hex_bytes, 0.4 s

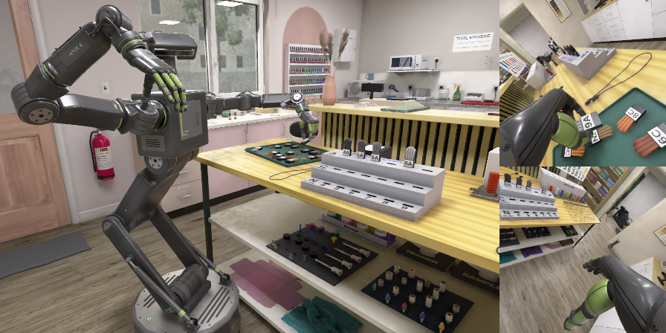R -217 69 786, 0 100 0, 93 0 -37, 96, tips 15 -12 123, 21 106 124, 4 106 125, -13 107 122, -28 104 102. L 280 307 1531, 1 99 -15, -41 14 90, 16, tips 15 -24 125, 15 -67 126, 6 -44 67, -10 -41 60, -22 -41 54. Base. Camera 421, -1 28 96, 100 2 0

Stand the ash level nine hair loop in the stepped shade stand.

7FC8048028008008000008008008008008008008008008008008008008008008007D934A77D8655227EFFD97FB7F480280680E7F58008008008018017F4800800800800800800
